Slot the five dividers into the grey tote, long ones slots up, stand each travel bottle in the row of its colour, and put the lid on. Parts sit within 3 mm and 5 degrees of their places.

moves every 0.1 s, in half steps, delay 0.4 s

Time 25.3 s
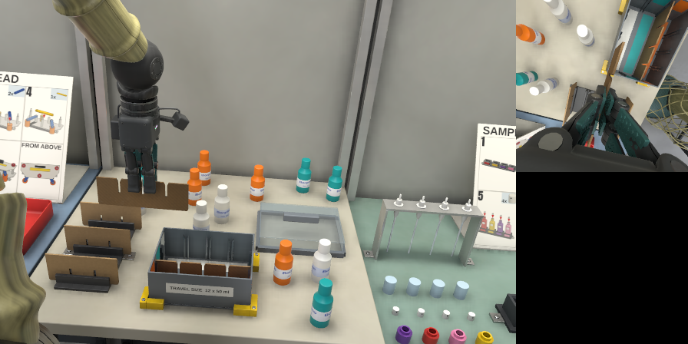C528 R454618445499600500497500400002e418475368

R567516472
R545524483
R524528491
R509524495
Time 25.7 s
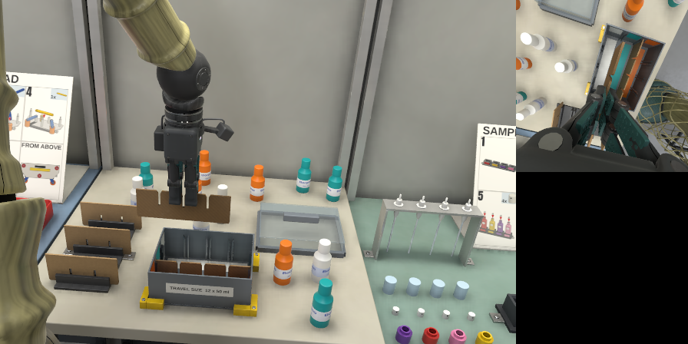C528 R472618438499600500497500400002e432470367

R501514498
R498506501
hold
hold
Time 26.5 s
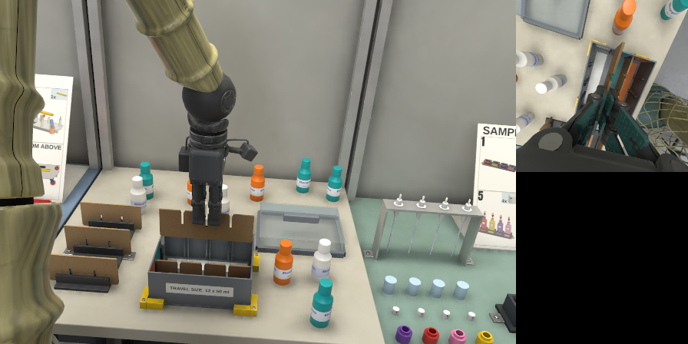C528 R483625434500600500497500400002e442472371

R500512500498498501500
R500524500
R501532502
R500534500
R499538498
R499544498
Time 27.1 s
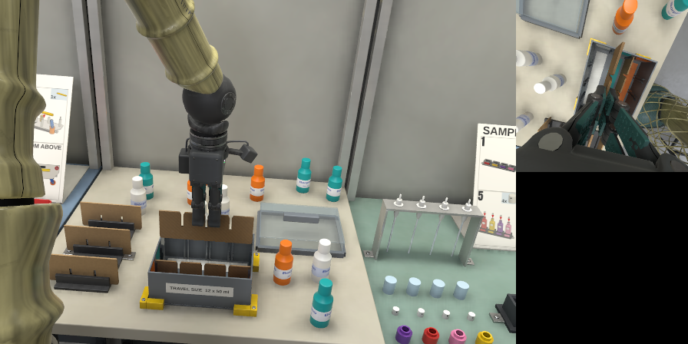C528 R483627433500600499498499400002e442472372

R500550500
R500550500
R499540498
R499526498
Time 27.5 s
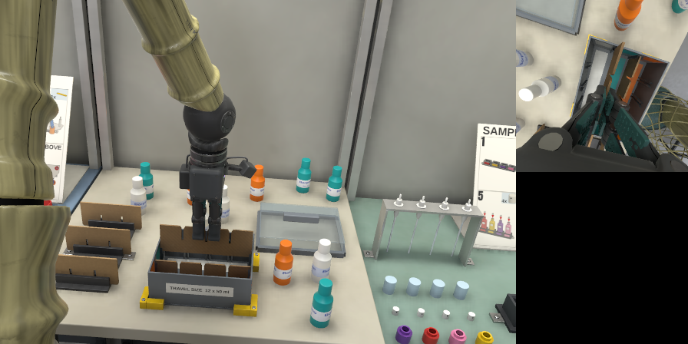C528 R483635434500600499497499400002e445476378

R499512498
hold
R500502500
hold
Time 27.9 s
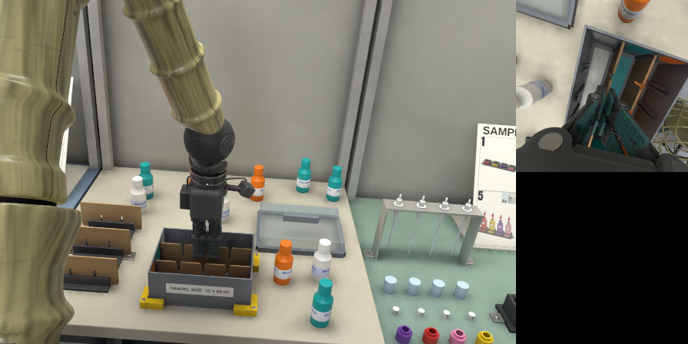C528 R483644434500600499498499400002e450481385

R500502500500500500512
hold
R500500500
hold
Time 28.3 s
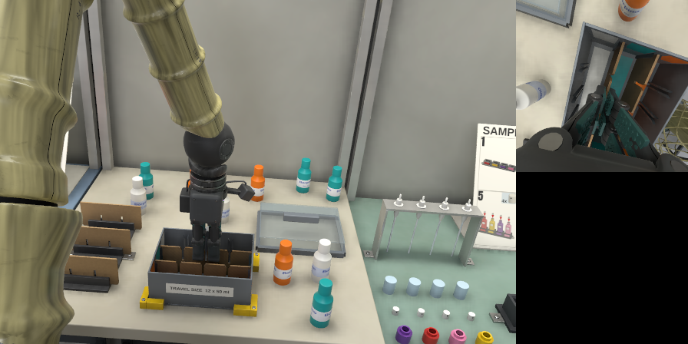C528 R483646433500600499497499400002e450482386

hold
hold
hold
R498470501
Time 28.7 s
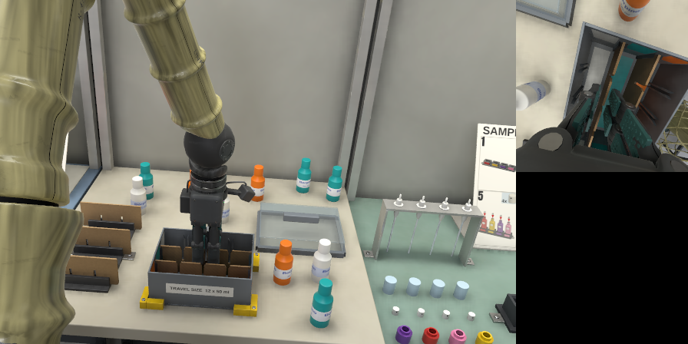C528 R483646434500600499497499400018e451482386

R496440499
R481420493
R464418490500500500508
R435446483
R409482478500500500500
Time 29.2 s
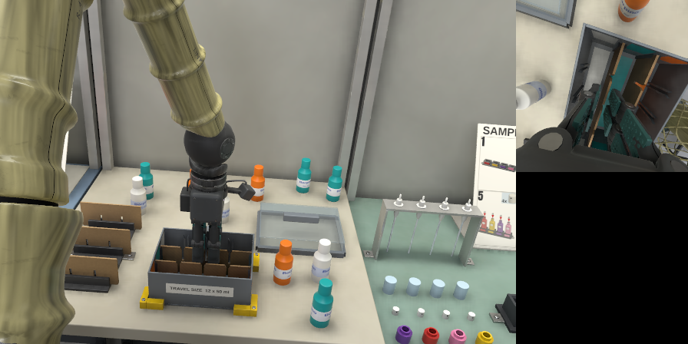C528 R483644434500600499497499400018e449481384

R396498478
R395500474
R395500474500502500500
R397502475
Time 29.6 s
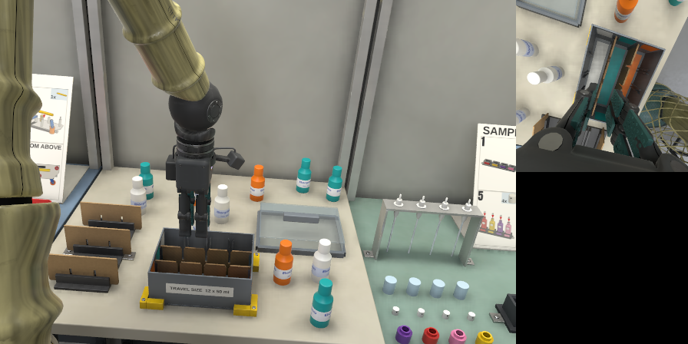C528 R477629432500600500497500400026e438472372

R405508479
R420516481
R442524487
R462526492
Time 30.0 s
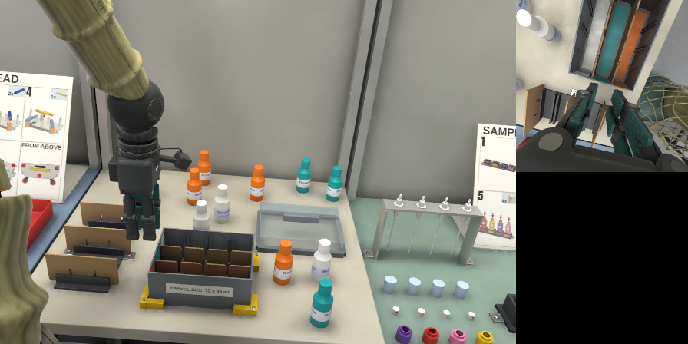C528 R452628426501600500497500400026e421471364

R482522497
R495516497
R500508500501500502500
R500502500
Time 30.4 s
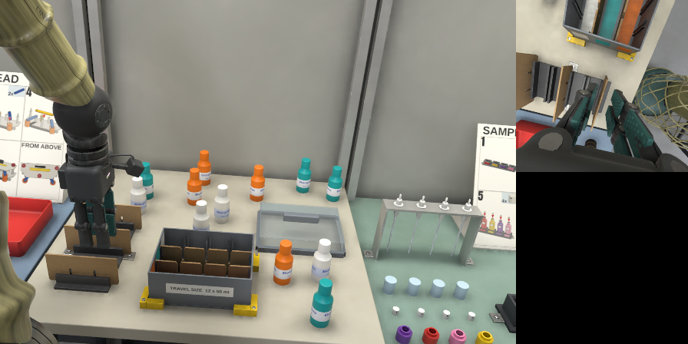C528 R435631422501600500497500400026e410473360

hold
hold
hold
hold
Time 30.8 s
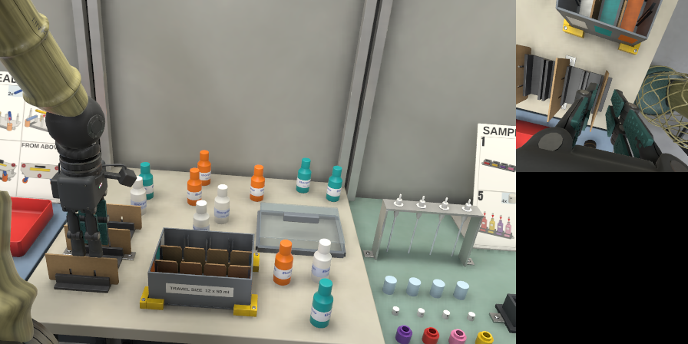C528 R432635422500600500497500400026e410474362

hold
R500522500
R502544499
R502546501
R502534499498500501500
R499516498
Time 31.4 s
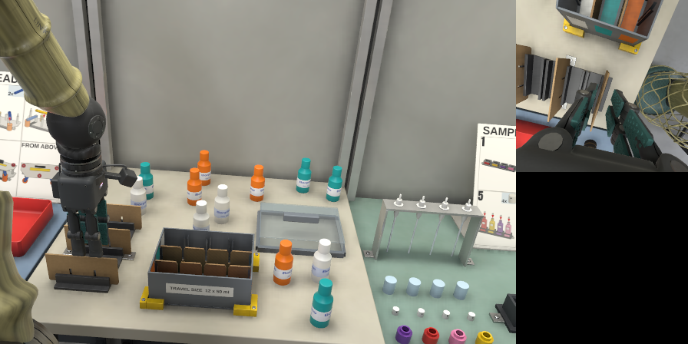C528 R432635422500600500497500400026e410474362

hold
hold
R500500500500500500474
hold
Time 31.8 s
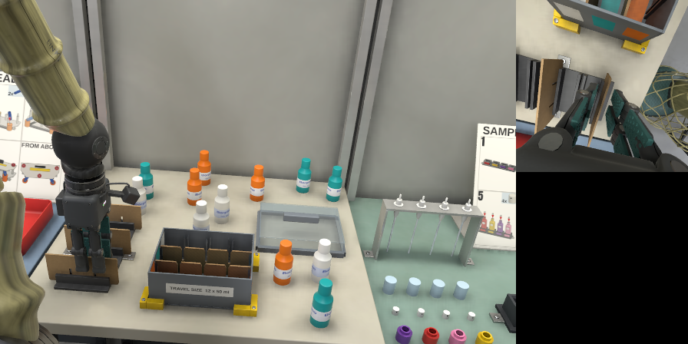C528 R433644422500600499497499400026e413478371

hold
hold
hold
hold
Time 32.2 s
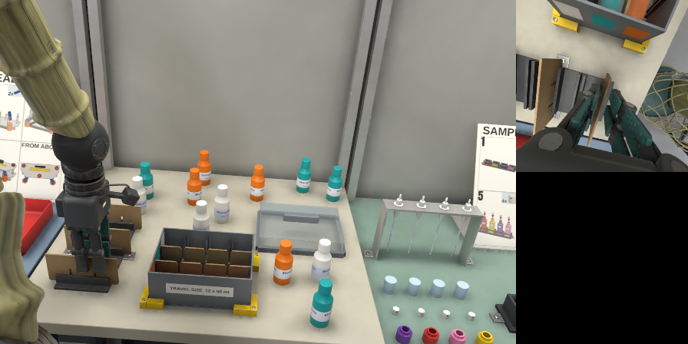C528 R433644422500600499497499400010e413479371

R500472500
R500442500
R499416496
R499404498500498500500
R507406502500492500500
R514422504500482500500
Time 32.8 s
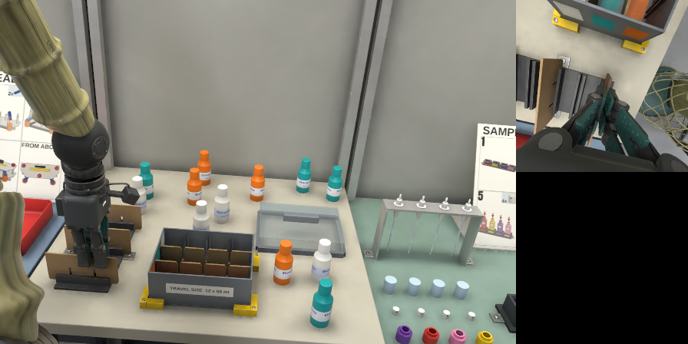C528 R433642422500600499497499400002e413478369

R523454506500474500500
R527486507498468501500
R528502511498464501500
R528502511499464498500
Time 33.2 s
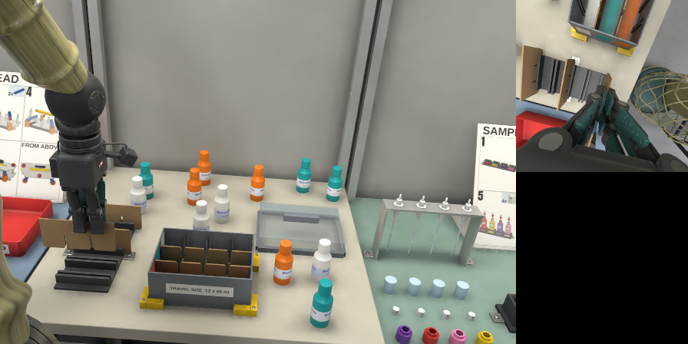C528 R433625422499600499498499400002e409469352

R527500509501464498500
R527498507502464499500
R529500508500464500500
R529500508500464500500
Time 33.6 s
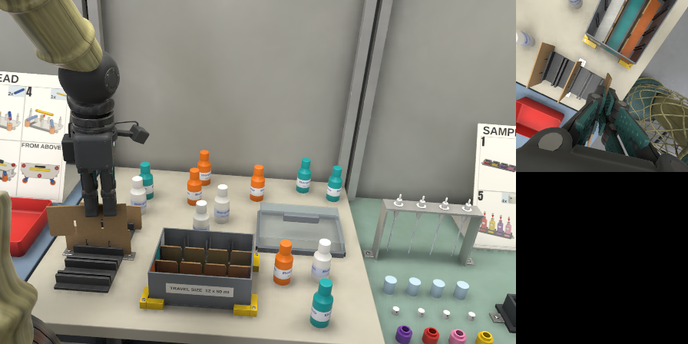C528 R438617423499600499519499402002e418465351

R527500509500466500500
R527500507500466500500
R529500508499464498500
R529500508499464498500
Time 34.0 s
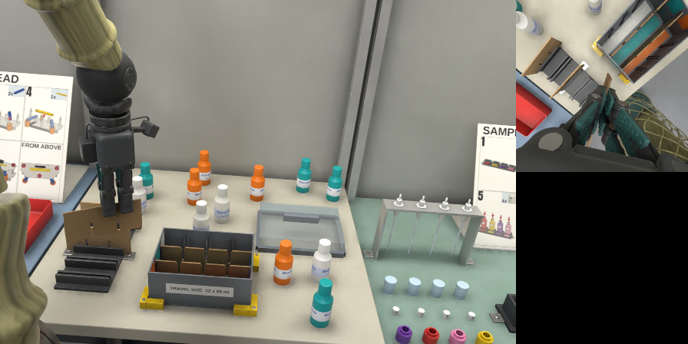C528 R445617426500600499549500413002e429464353

R527500509500464500500
R527498509500464500500
R529498508500466500500
R527500507502466499500
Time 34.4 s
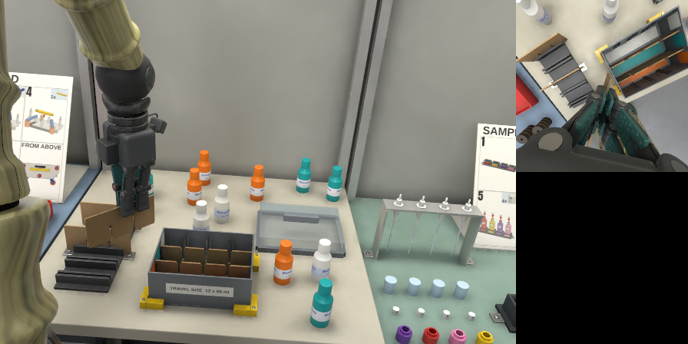C528 R451617427499600499568500427002e440463356

R527500507502464499500
R527500507500464500500
R527500509500464500500
R527502509500466500500
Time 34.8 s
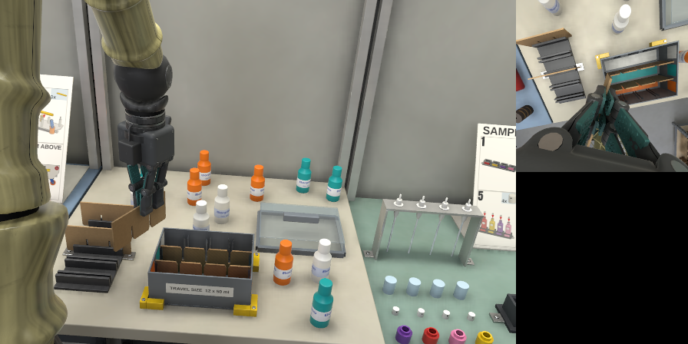C528 R457617429500600499586500449002e451463357

R527506509499470498500
R527514509499474498500
R525524507500484500500
R520530505500494500500
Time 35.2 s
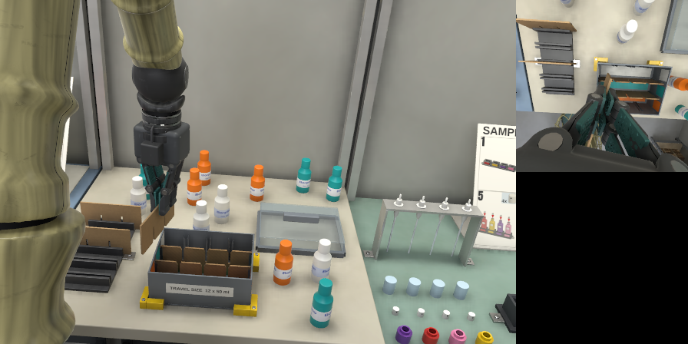C528 R464617432499600499597500477002e463464358

R511524501
R500514500
R498506499
hold
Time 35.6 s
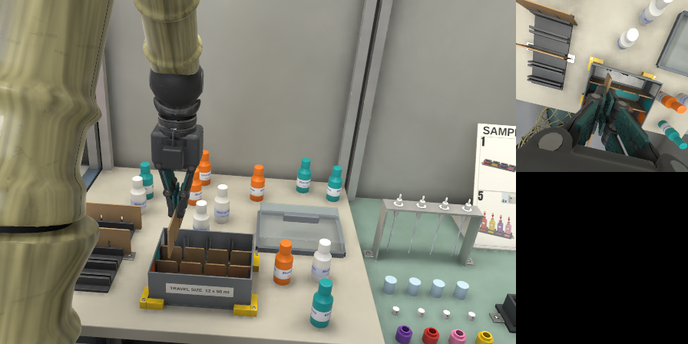C528 R471620433500600499600500496002e471466361

hold
R500500500
hold
R500498500500498500500
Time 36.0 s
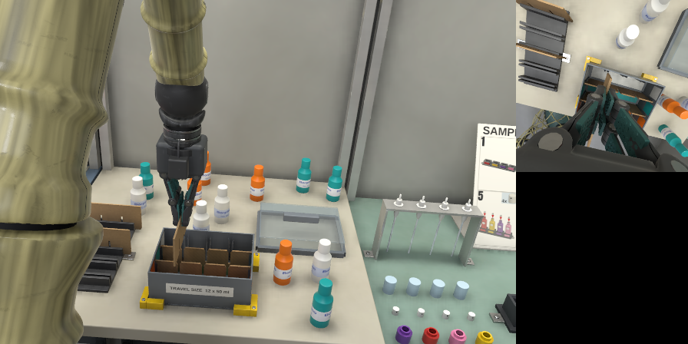C528 R472624434500600499600500497002e472468364

hold
hold
hold
R496512501502500499500
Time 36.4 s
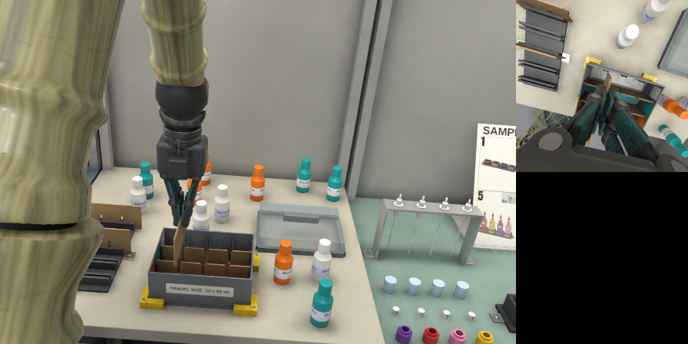C528 R472624434500600499600500497002e472468364

R496524501
R496532501
R498534501
R499540498
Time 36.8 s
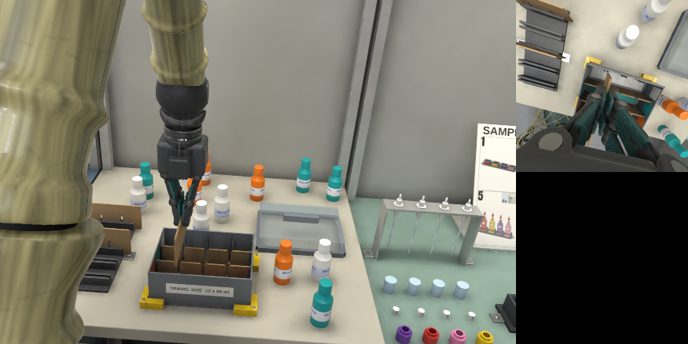C528 R472624434500600499600500497002e472468364

R499544498
R500550500
R498550501
R498540501
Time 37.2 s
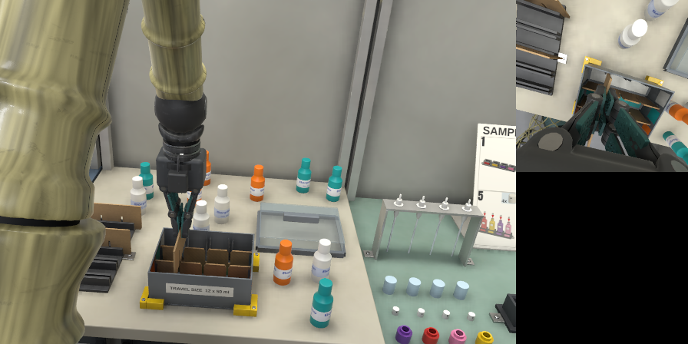C528 R471631434500600500600500497002e471471369

R499528498
R499512498
R499504498500498500500
hold
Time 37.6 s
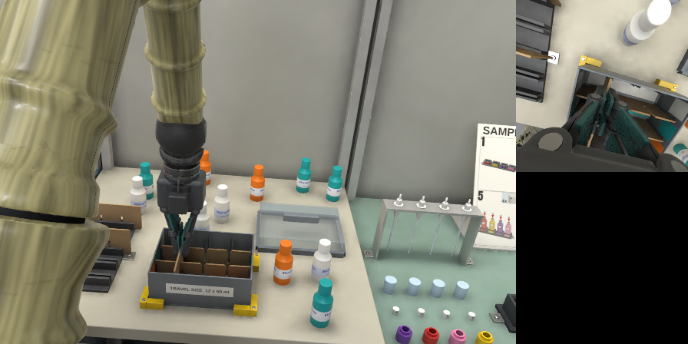C528 R471643434500600499600500497002e471477377

hold
R499502498500500500512
hold
hold
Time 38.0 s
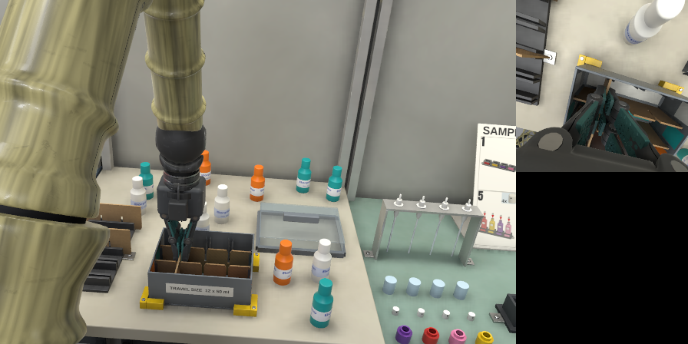C528 R471645434500600500600500498002e471479380

R500500500
hold
hold
R500470500
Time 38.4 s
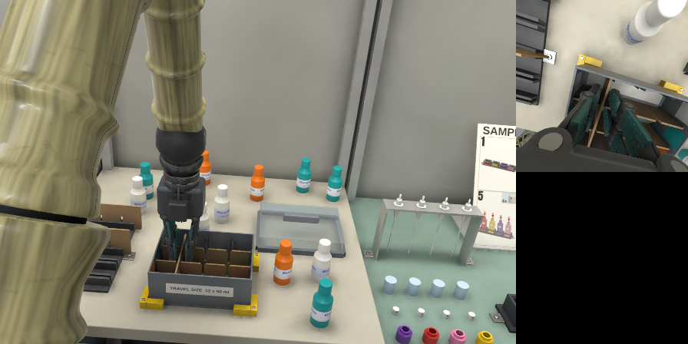C528 R471645434500600500600500498018e471479380

R498440501
R493420498500508500500
R487420499500516500508
R479450506500524500500
R476484509500532500500
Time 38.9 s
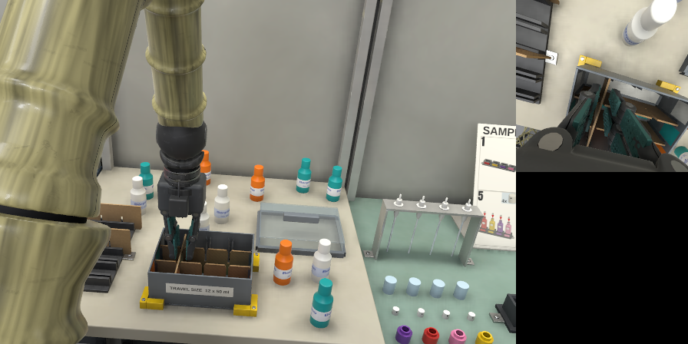C528 R472643434500600500600500498018e471478378

R474500510500536500500
R473500508500538500500
R472498504500538500500
R471498506500536500500
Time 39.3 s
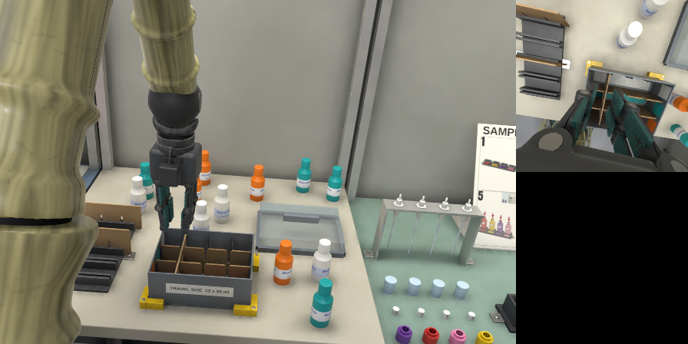C528 R468628435500600500599500483026e467470368

R471500508500536500500
R473500508500536500500
R475498507501536502500
R474498505501536502500
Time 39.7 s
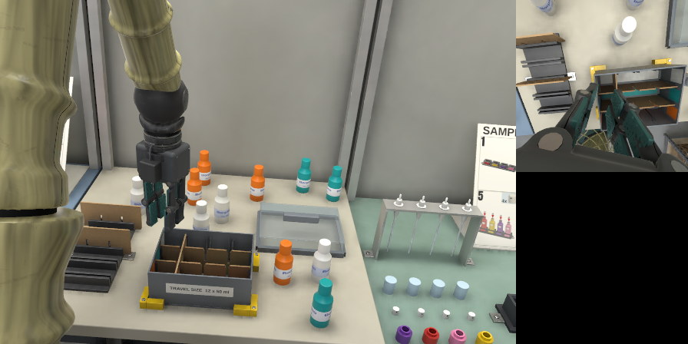C528 R462628436500600500590500456026e456470369

R473500506500536500500
R471500508500536500500
R473498508500536500500
R474498505500536500500
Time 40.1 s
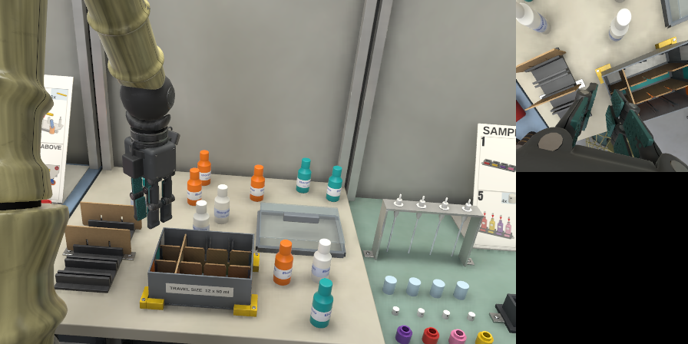C528 R456628438500600500574500433026e446471370

R473500506500536500500
R473500508500536500500
R473498508502536499500e462508498
R473498506502536501500e462508496
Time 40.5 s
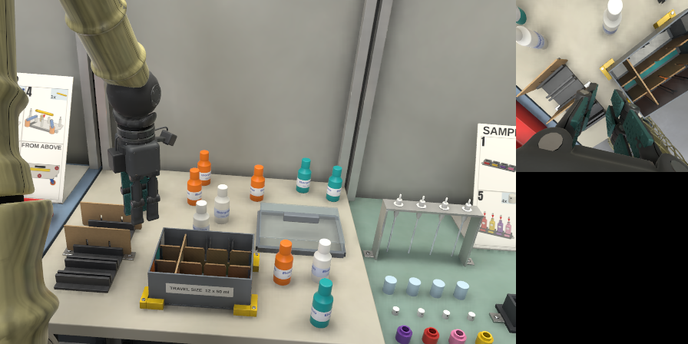C528 R451628440500600500552500415026e434472370

R473500506501536502500e456512498
R473502506500536500500
R469508509500532500500
R467514507500526500500
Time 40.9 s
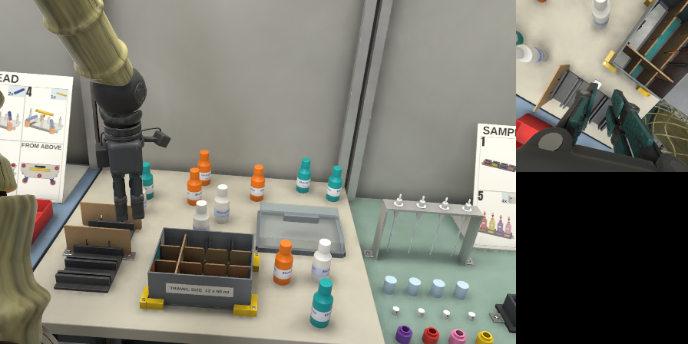C528 R444627441501600500526500404026e424474370

R469522507500516500500
R471526508
R483522505
R496514501
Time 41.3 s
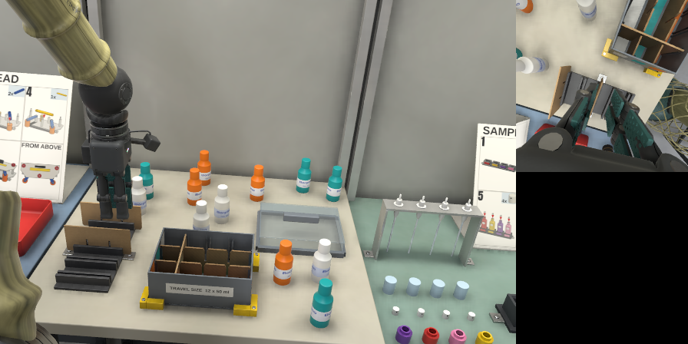C528 R438629443500600500501500400026e413478370

hold
R499502498
hold
R500500500
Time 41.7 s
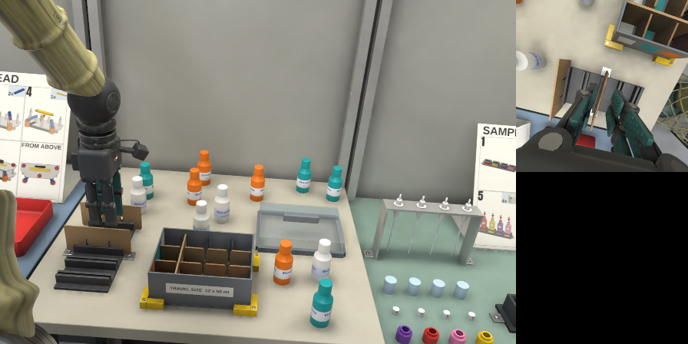C528 R433634444501600500496500400026e408482373

hold
hold
hold
R500514500
R500530500
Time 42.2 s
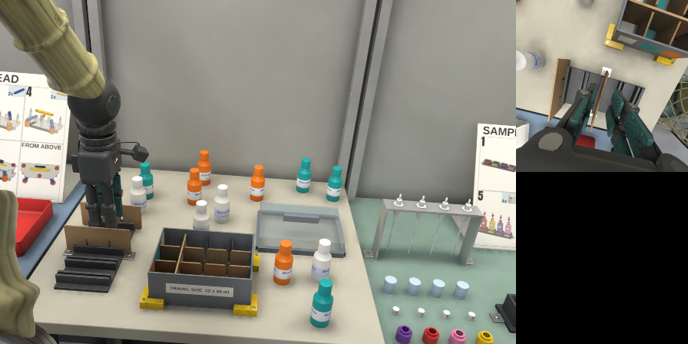C528 R433635444501600500496500400026e408482373

R500538500
R500536500
R500526500
R500518500
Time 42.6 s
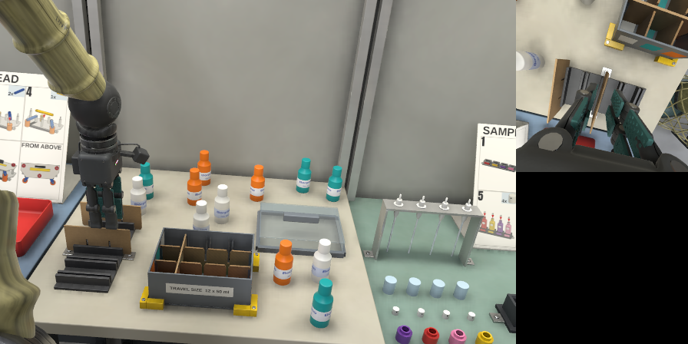C528 R433636444501600500496500400026e409483374

R500508500
hold
hold
R500500500498500501474
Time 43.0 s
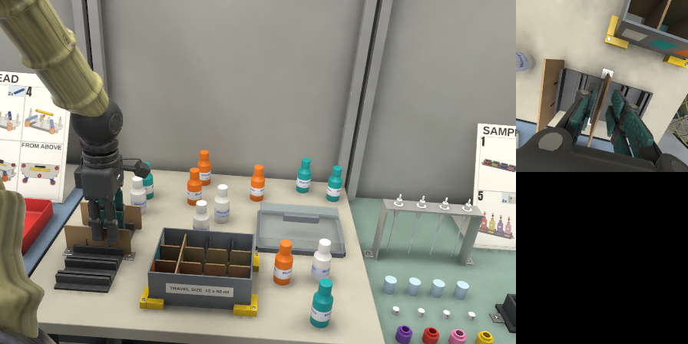C528 R433644444500600500496500400026e410486379

hold
hold
hold
hold
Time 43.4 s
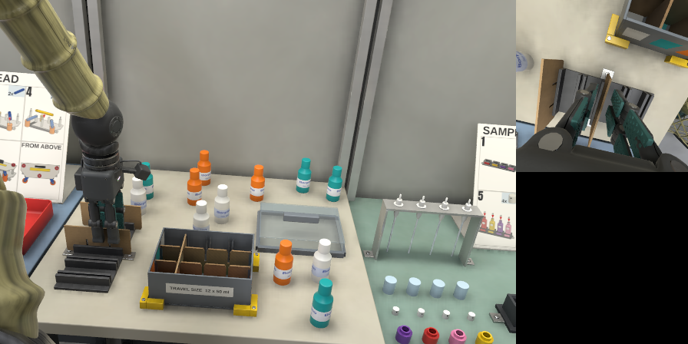C528 R433644444500600500496500400026e410487380

hold
hold
hold
R499472498
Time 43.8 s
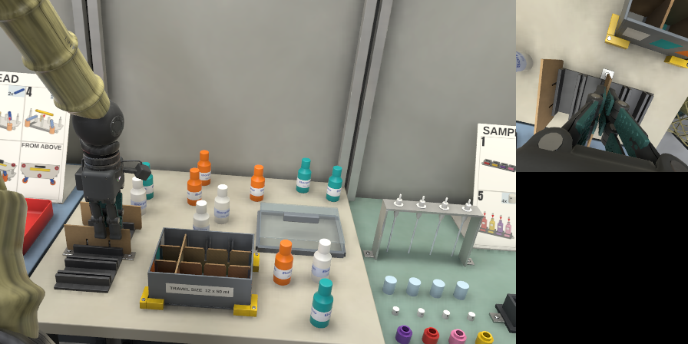C528 R434644444500600499496499400002e411487381

R499440498
R499414498
R501402498500498500500
R510406497500492500500
R520420496500484500500
R534454494498474501500
